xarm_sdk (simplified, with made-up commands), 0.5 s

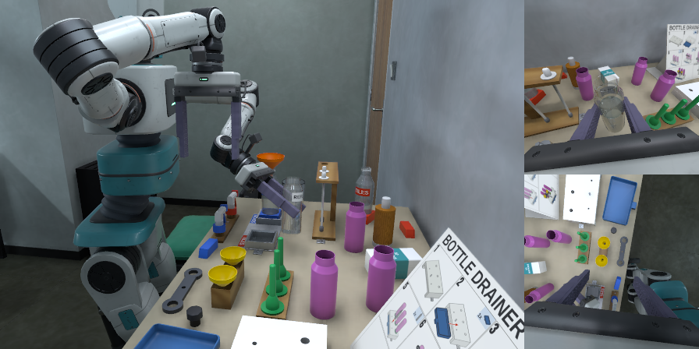R 267 -301 303, -2 -7 -100, -97 23 0, 103. L 473 -205 127, 73 -43 -53, -41 -89 17, 51. Base. Camera 337 -1082 483, 5 96 -28, 100 -6 -1
right.set_servo_cartesian([266.8, -301.1, 303.4, -180.0, -3.9, -103.5])
right.set_gripper_position(683)
left.set_servo_cartesian([473.3, -205.3, 127.4, 162.7, -56.2, -10.4])
left.set_gripper_position(336)
base.move(0.0, 0.0, 0.0)

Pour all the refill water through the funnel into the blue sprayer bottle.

right.set_servo_cartesian([266.7, -300.9, 303.5, -180.0, -4.0, -103.5])
left.set_servo_cartesian([429.3, -114.9, 169.4, 138.9, -35.2, 35.8])
left.set_gripper_position(319)
base.move(-0.1, -0.1, 0.0)
